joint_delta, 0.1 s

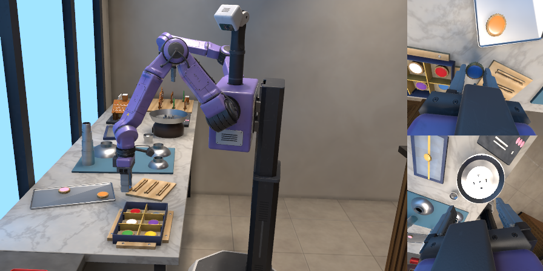R joints 157 61 35 88 74 123 -167, 478 -436 312, 0 0 -100, -66 -75 0, 94. L joints 147 1 -26 122 36 -35 -29, 392 394 67, 1 0 -100, 16 -99 0, 42. Torso joints 708. Base. Camera -119 1708 723, 16 -94 -31, -98 -18 3

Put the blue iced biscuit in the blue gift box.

R500500500500500500501500 L558562407584451556387498 B500500500
